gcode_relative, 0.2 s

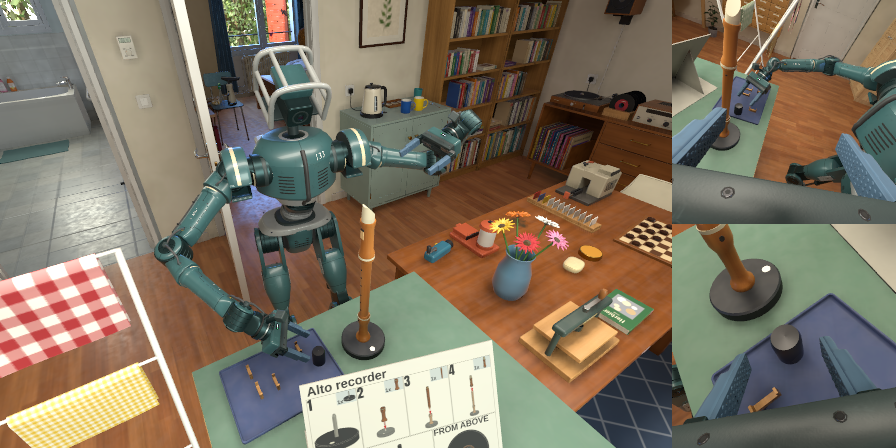R 555 -157 76, 24 73 -64, 95 -31 0, 70. L 365 276 471, 15 -92 -37, -98 -20 10, 110. Base. Camera 1163 -295 908, -77 30 -57, 38 93 -2

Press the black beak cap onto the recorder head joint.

T1 G91 G1 X0.3 Y-0.1 Z-5.4
